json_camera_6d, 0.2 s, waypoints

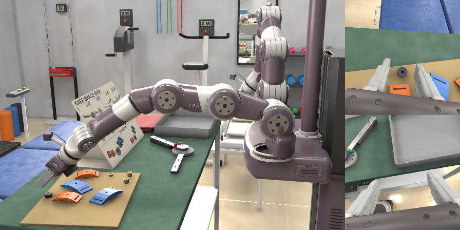R 253 -19 1873, -61 71 35, 22 -27 94, 94. L -401 205 1319, -64 63 44, 37 -25 89, 49. Base. Camera 614, -2 -96 -26
{"right": {"position": [0.253, -0.019, 1.873], "rotation": [-0.760, -0.650, -0.002, 0.224, -0.265, 0.938], "gripper": 0.094}, "left": {"position": [-0.401, 0.205, 1.319], "rotation": [-0.671, -0.737, 0.076, 0.374, -0.248, 0.894], "gripper": 0.049}, "base": [0.000, 0.000, 0.000]}

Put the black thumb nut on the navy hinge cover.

{"right": {"position": [0.253, -0.019, 1.873], "rotation": [-0.760, -0.650, -0.002, 0.224, -0.265, 0.938], "gripper": 0.094}, "left": {"position": [-0.406, 0.216, 1.328], "rotation": [-0.677, -0.732, 0.075, 0.373, -0.254, 0.892], "gripper": 0.049}, "base": [0.000, 0.000, 0.000]}
